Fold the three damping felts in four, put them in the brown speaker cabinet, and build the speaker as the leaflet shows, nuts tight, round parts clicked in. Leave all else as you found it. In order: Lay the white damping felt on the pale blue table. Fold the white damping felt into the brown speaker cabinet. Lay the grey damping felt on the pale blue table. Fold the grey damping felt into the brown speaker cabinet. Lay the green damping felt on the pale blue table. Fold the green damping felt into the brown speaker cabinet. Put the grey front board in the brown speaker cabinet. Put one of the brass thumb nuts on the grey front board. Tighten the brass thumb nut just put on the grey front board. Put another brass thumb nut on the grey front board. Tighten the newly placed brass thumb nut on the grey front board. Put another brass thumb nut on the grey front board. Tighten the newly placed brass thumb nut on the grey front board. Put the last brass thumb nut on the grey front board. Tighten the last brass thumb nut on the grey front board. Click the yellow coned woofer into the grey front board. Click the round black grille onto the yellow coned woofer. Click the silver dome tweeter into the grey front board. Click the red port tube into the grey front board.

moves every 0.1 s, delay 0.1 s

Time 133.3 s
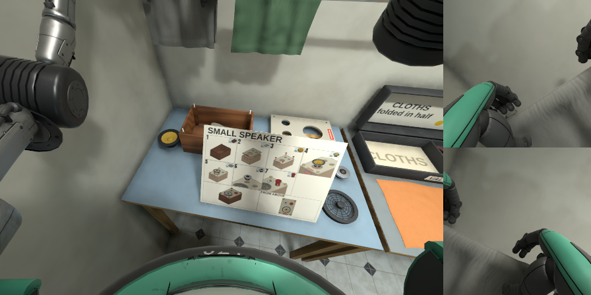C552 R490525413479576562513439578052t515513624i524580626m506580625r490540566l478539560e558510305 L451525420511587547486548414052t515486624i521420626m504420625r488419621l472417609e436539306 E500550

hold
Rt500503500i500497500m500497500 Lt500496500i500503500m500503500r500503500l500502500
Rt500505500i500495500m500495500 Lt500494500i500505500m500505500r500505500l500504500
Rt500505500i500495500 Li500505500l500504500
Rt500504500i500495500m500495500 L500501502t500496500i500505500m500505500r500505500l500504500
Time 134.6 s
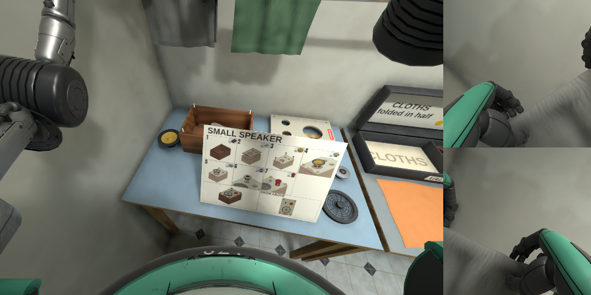C552 R490524413479576562513439578024t516527625i524565626m506565625r490540566l478539560e558510305 L451524420511587547486549414024t515474624i521435626m504435626r488434621l472430609e436539306 E500550

Rt499505500i499496499m500494500 Lt500496500i500508499m500506500r500504500l500506500
Rt500506500i499497499m500494500 Lt500496500i499503499m500506499r500504500l500506500
Rt500507499m500493499 Lt500496500m500507499r500504500l500506500
Rt500504499m500496498 Lt500495500m501503499r500505500l500506500
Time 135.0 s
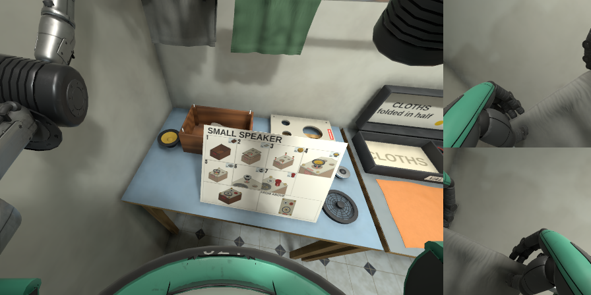C552 R491524413479576562513439578020t515529625i524564626m506563627r490540566l478539560e558510305 L451524420511587548486549414018t515470625i521437626m503437627r488438622l472438609e436539306 E500550

Rt500508498i499493499m500494497r500500499 Lt500494500r500505500l500506500
Rt500512497i499491498m499491497r500500497l501500498 Lt500493499r500506500l501506500
Rt501515496i499490497m499490496 Lt500496499r500502499l500505500
Rr500500497l501501497 Lt501492498i500505499m500505498r500504498l500499500
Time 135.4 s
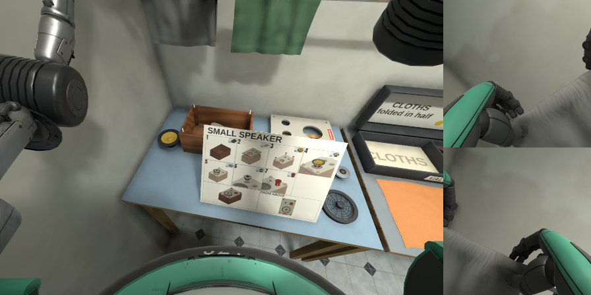C552 R491524413479576562513439578019t515530625i524564626m506563627r490540564l479539558e558510305 L451524420511587548486549414017t515469625i521438626m504437627r487439623l472445610e435539306 E500550

Rr500500497 Lt501488496i500507498m500506497
Rr500500497l501500498 Lt501485496i500508498m500507498
Rr500500497l500500498 Lm500507498r501503499
Rr500500497l500500498
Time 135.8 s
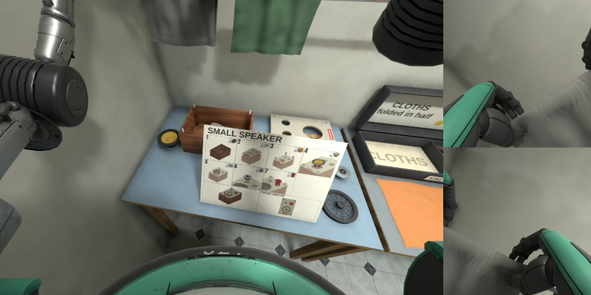C552 R491524413479576562513439578019t515530625i525564626m506563627r490540561l479540555e558510305 L451524420511587548486549414013t515466625i521439626m504438626r487440622l472444610e435539306 E500550

Rl500500498
Rr500501497l500501498 Lt501487496i499508498r500502499l500501500
Rl500501498
hold
Rr500501499l500501499
